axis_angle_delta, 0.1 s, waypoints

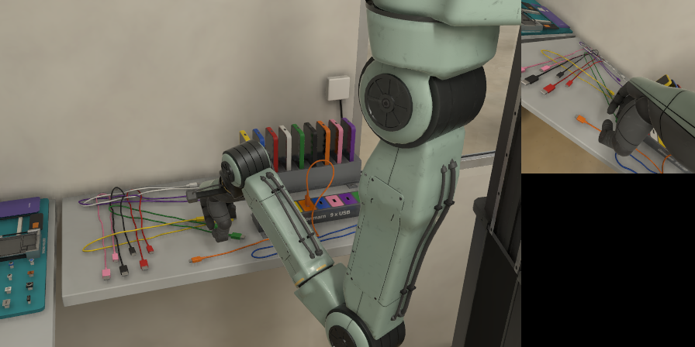R 360 -387 906, 4 -3 -100, 33 -94 4, 5, tips 22 39 128, 24 74 131, 8 52 89, -14 48 79. Camera 285 672 1612, -2 -88 -47, -100 2 -1

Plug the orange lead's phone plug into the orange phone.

position: 1.5 0.8 -1.6; rotation: 0.58 -0.64 -0.51 6.6; gripper: 0.6; thumb: 0.0 0.0 0.1; index: 0.0 0.0 0.0; middle: 0.0 0.0 -0.1; ring: 0.0 0.0 -0.1
